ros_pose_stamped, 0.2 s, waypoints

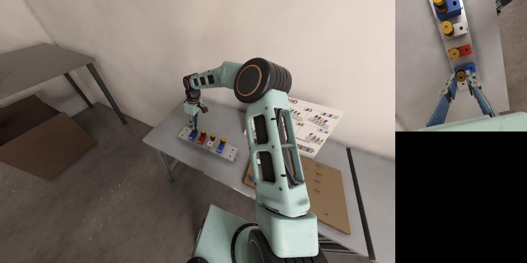R 480 404 105, 0 0 -100, -100 10 0, 26. Base. Head 24 50. Camera -9 166 694, 59 26 -77, 40 -92 0
pose: {position: {x: 0.4800, y: 0.4039, z: 0.1054}, orientation: {x: 0.673, y: -0.740, z: 0.001, w: 0.001}}
gripper: {position: 0.0259}
base: {forward: 0.0000, left: 0.0000, turn_left: 0.000}
head: {pan: 0.413, tilt: 0.874}

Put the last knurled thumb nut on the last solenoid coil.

pose: {position: {x: 0.4797, y: 0.4036, z: 0.1034}, orientation: {x: 0.674, y: -0.739, z: 0.001, w: 0.000}}
gripper: {position: 0.0171}
base: {forward: -0.0001, left: -0.0002, turn_left: 0.000}
